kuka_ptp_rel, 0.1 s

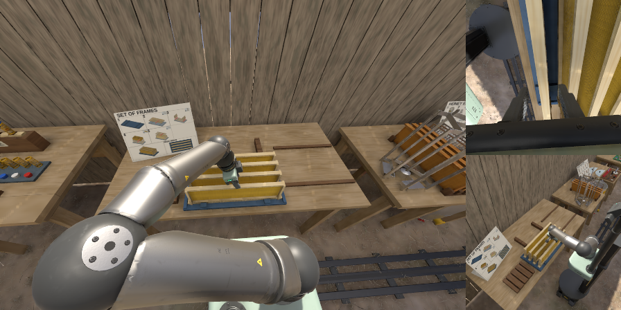R joints -97 51 -88 133 42 56 71, 350 105 184, 0 -29 -96, 100 0 0, 46. Torso joints 572. Base. Camera 9 145 761, 64 -4 -77, -6 -100 0

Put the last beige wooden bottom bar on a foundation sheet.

PTP_REL {A1 -1.04, A2 -0.38, A3 -2.07, A4 -0.70, A5 -1.35, A6 1.58, A7 0.32}
GRIP(71.2)
